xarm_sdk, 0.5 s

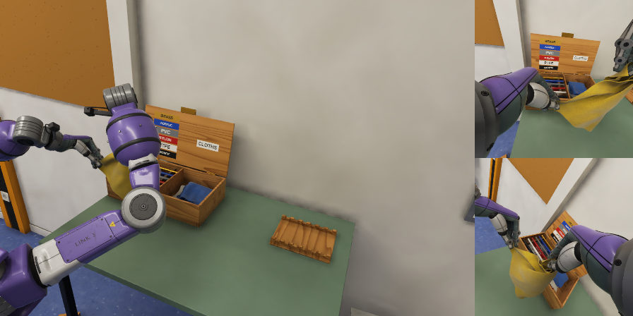R 567 -122 344, 11 7 -99, 84 52 13, 0, tips 15 39 125, 21 52 126, 4 50 126, -13 48 122. L 553 -4 250, 18 -62 -77, -97 -24 -4, 0, tips 14 -42 126, 21 -52 126, 3 -49 126, -13 -48 122. Base. Camera -154 -777 787, 83 33 -46, 40 -91 6
right.set_servo_cartesian([567.5, -122.2, 344.0, 172.5, 0.0, 121.7])
right.set_gripper_position(0)
right.move_thumb(15.2, 38.6, 124.8)
right.move_index(21.0, 52.1, 125.9)
right.move_middle(4.4, 50.2, 125.7)
right.move_ring(-12.9, 47.5, 121.5)
left.set_servo_cartesian([553.2, -3.7, 249.9, -177.3, -39.7, -78.1])
left.set_gripper_position(0)
left.move_thumb(14.0, -42.0, 125.8)
left.move_index(20.6, -52.3, 126.0)
left.move_middle(3.1, -49.4, 126.0)
left.move_ring(-12.8, -47.5, 122.0)
base.move(0.0, 0.0, 0.0)

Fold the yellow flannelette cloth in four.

right.set_servo_cartesian([564.7, -134.1, 341.3, 173.1, 0.1, 112.2])
right.move_thumb(15.9, 50.8, 120.0)
right.move_index(20.2, 43.8, 122.7)
right.move_middle(4.7, 45.9, 123.5)
right.move_ring(-12.8, 48.2, 122.0)
left.set_servo_cartesian([555.5, 13.6, 282.1, -175.3, -23.7, -83.3])
left.move_thumb(16.6, -59.0, 120.4)
left.move_index(19.7, -40.6, 121.3)
left.move_middle(4.0, -43.9, 123.4)
left.move_ring(-12.8, -48.3, 121.9)
base.move(0.1, -0.2, 0.0)
